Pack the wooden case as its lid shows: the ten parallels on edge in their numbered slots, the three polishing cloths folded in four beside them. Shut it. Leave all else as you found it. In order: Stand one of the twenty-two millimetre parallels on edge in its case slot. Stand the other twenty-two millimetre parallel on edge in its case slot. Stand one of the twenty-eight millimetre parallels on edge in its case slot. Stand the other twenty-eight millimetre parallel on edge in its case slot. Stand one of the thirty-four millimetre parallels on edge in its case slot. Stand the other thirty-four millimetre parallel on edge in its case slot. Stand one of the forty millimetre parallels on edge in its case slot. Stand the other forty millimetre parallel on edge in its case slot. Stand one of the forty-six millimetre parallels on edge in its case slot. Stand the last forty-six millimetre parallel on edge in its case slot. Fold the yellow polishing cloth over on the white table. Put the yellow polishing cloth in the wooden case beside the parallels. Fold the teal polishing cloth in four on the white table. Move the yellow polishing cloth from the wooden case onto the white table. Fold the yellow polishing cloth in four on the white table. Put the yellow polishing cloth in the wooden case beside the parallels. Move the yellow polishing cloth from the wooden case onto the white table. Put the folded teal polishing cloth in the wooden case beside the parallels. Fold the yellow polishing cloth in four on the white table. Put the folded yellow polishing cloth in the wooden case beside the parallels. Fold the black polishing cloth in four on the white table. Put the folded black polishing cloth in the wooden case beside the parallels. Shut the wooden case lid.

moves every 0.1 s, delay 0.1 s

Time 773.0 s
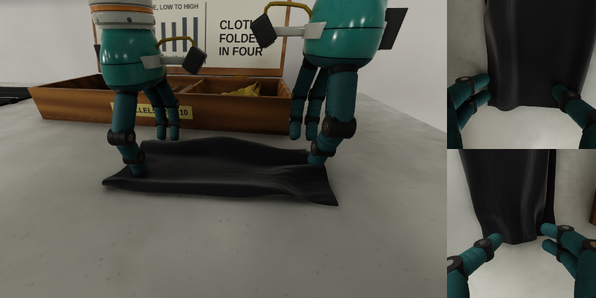C530 R531527302501600502514498599053t500464646i512534646m488536647e595440278 L477535308501600502486502401077t500548646i512453647m488453646e410444297 E508530

R506490499i500508500
R503495499 Lt500499500
R502498500500500500500 Lt500500499
Lt500501500
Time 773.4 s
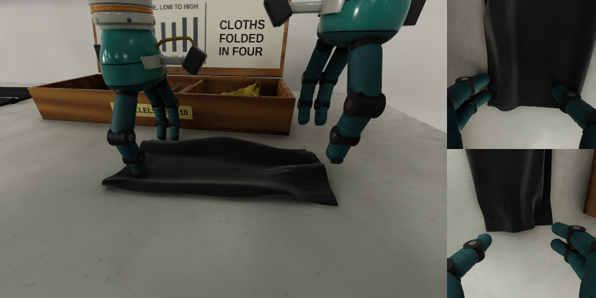C530 R534523302501600502514498599074t500454645i512545646m488545647e598438276 L477535308501600502486502401077t500548646i512453647m488453646e410444297 E508530

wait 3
L500499500
L500496500
L500493500
L500489500
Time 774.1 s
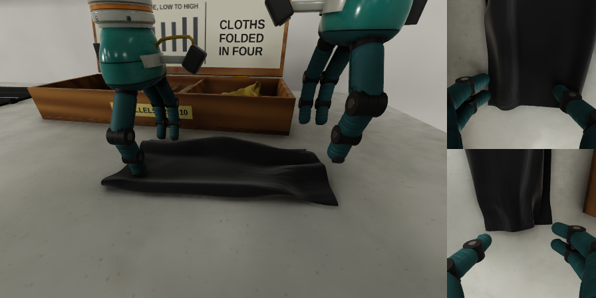C530 R534523302501600502514498599074t500454645i512545646m488545647e598438275 L477534309501600502486502401078t500549646i512453647m488453646e410444297 E508530

L500487500
L500487500500498500500
L499489499500495500500t500499500i500501500m500501500
L498491499500492500500t500495500i500504500m500504500
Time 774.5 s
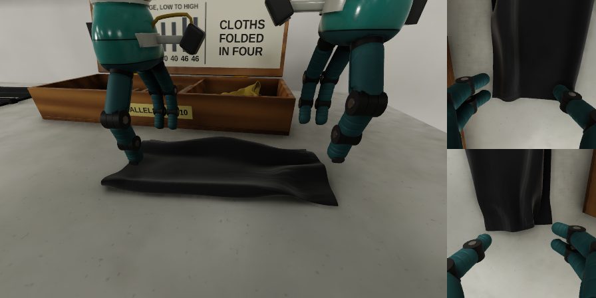C530 R534523302501600502514498599074t500454645i512545646m488545647e598438275 L476529309501600502487503401078t500549646i512453647m488453646e408442296 E508530

L498494500500489500500t500497500i500503500m500503500e498492497
R499501500 L498497500500487500500t500492500i500507500m500507500
Rt500501500i500499500m500499500 L497498499499486500500t500499500i500502500m500502500
R498501501t500505500i500496500m500497500 L497498499499485500500t500496500i500505500m500505500
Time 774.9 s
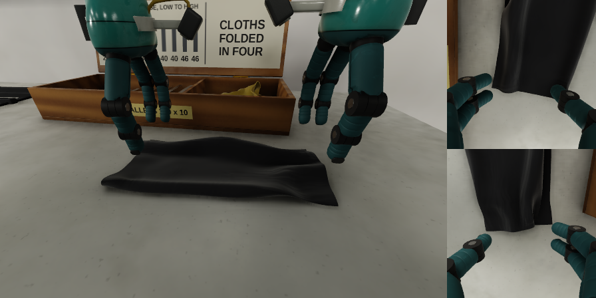C530 R534523302501600502514498599074t500454645i512545646m488545647e598438275 L476526308500600503503503400071t500545646i512456647m488457646e408439295 E508530

R495502501t500503500i500497500 L497497500500485499500t500499500i500501500m500501500
R493503501t500507500i500494500m500494500 L497497499500485499500t500499500
R492503501t500516498i500487499m500487499 L497497499500485500500
R491504502t500503500i500497500m500498500 L497498500500485500500t500496500i500503500m500503500
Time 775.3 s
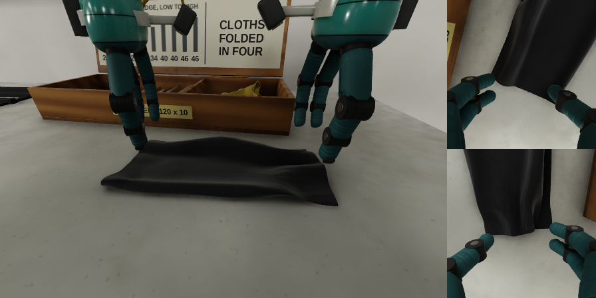C530 R532524302501600502514498599068t500457645i512542646m488542647e596439277 L474525308500600502526502403065t500542646i512459647m488460646e406439294 E508530

R491504502t500512498i500490499m500490499 L497498500500485500500t500497500
R491504502t500496501i500502501m500501501 L497498499499486500500t500492499i500507500m500507500
R491503502t500500501i500500501 L497498499499486499500t500498500i500503500m500502500e498495497
R491503502t500496501i500501500m500501500 L497498499500485499500t500493499i500505499m500505499
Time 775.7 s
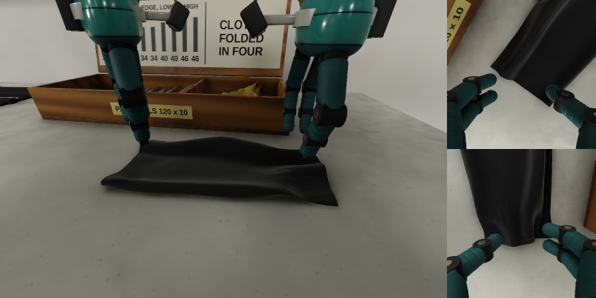C530 R528526303501600502514498599048t500468645i512533646m488534646e593440279 L473524308500600502547502411059t500538645i512462647m488463646e405438293 E508530

R491503502499500500500t500500501 L497497500500485500500t500500501i500501500m500501500
R491504501t500507499i500495499m500494499 L497498500500485500500
R491504502t500503500i500497500m500497500 L497498500500486500500t500500501
R493505501t500507498i500495499m500495499 L497497499500486500500i500501500m500501500
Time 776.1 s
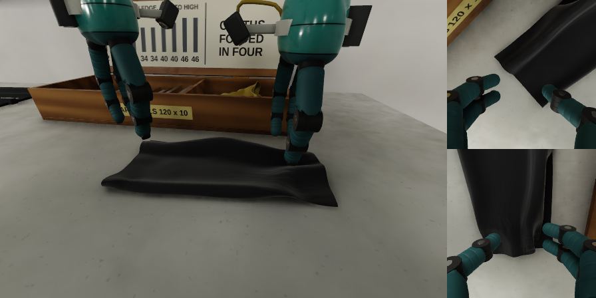C530 R524527304501600501514499599050t500466646i512533646m488534646e589441281 L472523308500600501566501425053t500535646i512465646m488465646e404437292 E508530

R495506500t500515496i500487498m500488498 L497497499499485499500t500497499i500503500m500503500
R497507500t500499500i500500501m500499500 L497498499499485499500t500493499i500505500m500505500
R499508500m500502501 L497498499500485500500t500497499i500503500m500503500
R500508499 L497498499500485500500t500494499i500504500m500504500
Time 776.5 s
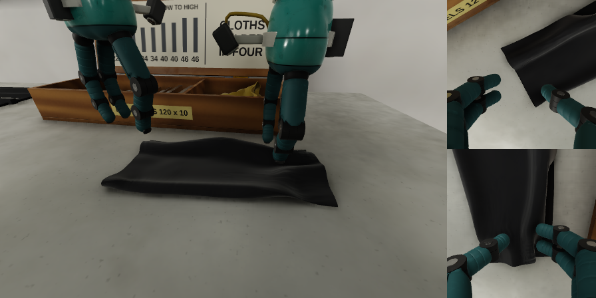C530 R522530304501600501514499599031t500477643i512525645m488525645e587443282 L470522307501600501581500441048t500532645i512467647m488467646e403436291 E508530

R500507498 L497497499500485500500t500488497i500510498m500510498
R499506498 L497498499499486500500t500498500i500502500m500502500
R499505499 L497498500499486500500t500493499i500507499m500506499e497494497
R500504499e500498500 L497498500500485500500t500505502i500499501m500499501
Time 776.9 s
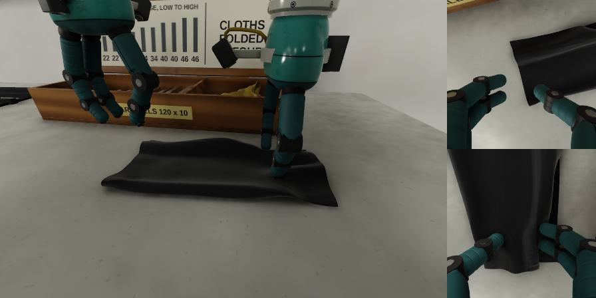C530 R521533304501600501514498599045t500469645i512531647m488530647e586445283 L469521307500600500592500461032t500523644i512474646m488474645e401436290 E508530

R501503498 L497497500500486500500t500503502i500499501m500498501
R500503498 L497498499500489499500t500504501i500499501m500499501
R499503498 L498498500500491499500
L499499500500494500500
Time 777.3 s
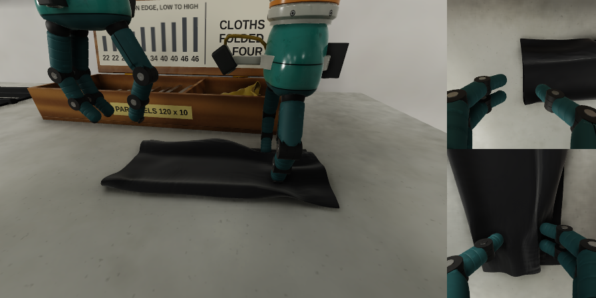C530 R521534303501600501514498599045t500469645i512531647m488530647e586445283 L468520307501600500598499480036t500527646i512474647m488473646e400434288 E508530

R500502499
Ri500499499
L500500500500500500500
hold
Ri500499500
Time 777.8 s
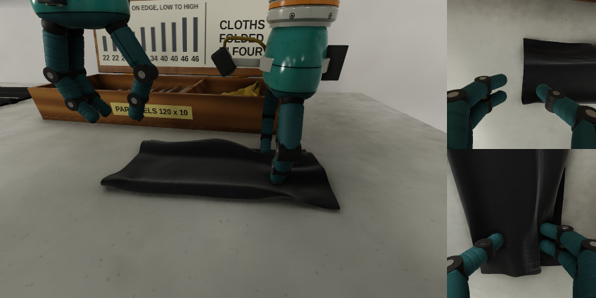C530 R521535303501600502514498599045t500469645i512531646m488531646e586445283 L467519306501600500599499486036t500527645i512474647m488474647e400434288 E508530

hold
R500501500500500500500
R500501500501500500500t500498500i500501500m500502500
Ri500502501
Rt500496500i500504501m500504500
Rt500496500i500504501m500505500
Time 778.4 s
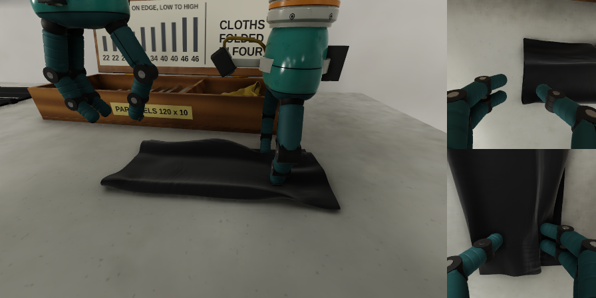C530 R521535303501600503514497599047t500467645i512531646m488532646e586445283 L467519306501600500599499486036t500527645i512474647m488474647e400434288 E508530

Ri500504500
Rt500497500
Rt500496500i500505500m500504500
R501501501t500496501i500505501
R501501502t500495501i500507501m500506501
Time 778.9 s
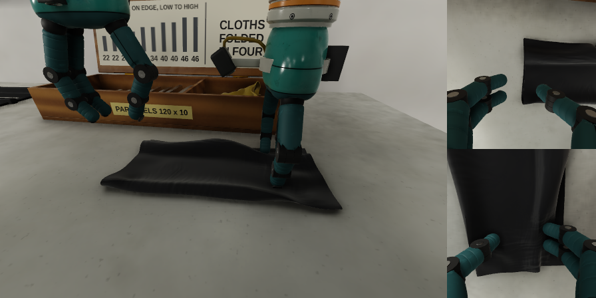C530 R521535303501600503514497599054t500463645i512535646m488535646e586445283 L467519306501600500599499486036t500527645i512474647m488474647e400434288 E508530

Rt500495501
R501502502t500494500i500508500m500504500
R501502502i500508500m500503500
R501501502t500494500i500510500m500504500
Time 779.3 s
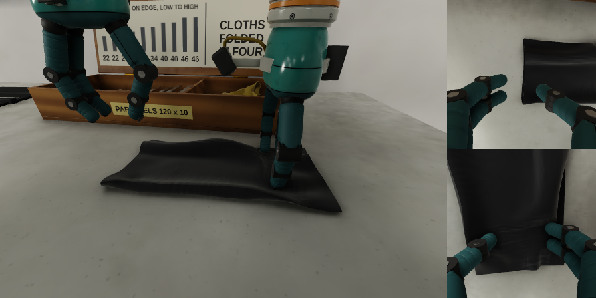C530 R521535304501600503514497599063t500459646i512538647m488540647e586445283 L467519306501600500599499486036t500527645i512474647m488474647e400434288 E508530

R500501502t500495500i500508500m500504500
R500501503t500494500i500508500m500506500
Rt500495500i500500499m500506500
R500501502t500494500i500499500m500508500
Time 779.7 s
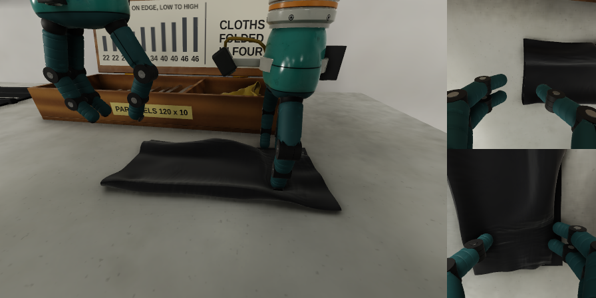C530 R521535305501600503514497599073t500455646i512547647m488542647e586445283 L467519306501600500599499486036t500527645i512474647m488474647e400434288 E508530

R500501502i500497500
R500501502t500498500i500499500m500499500
Rt500508500i500495500m500492500
Rt500503500i500499500m500497500
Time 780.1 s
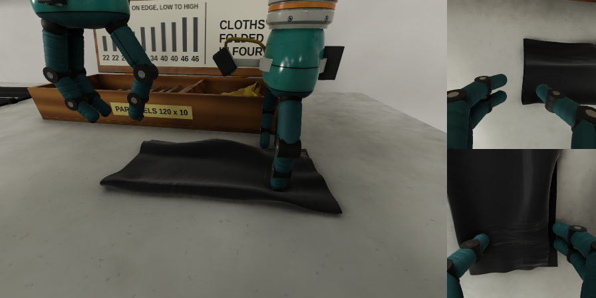C530 R522535305501600502514497599080t500450646i512546647m488549647e586445283 L467519306501600500599499486036t500527645i512474647m488474647e400434288 E508530

Rt500508500i500495500m500497500
Rt500514499i500489500m500492500
Rt500512499i500491499m500493499
R500500500i500493499
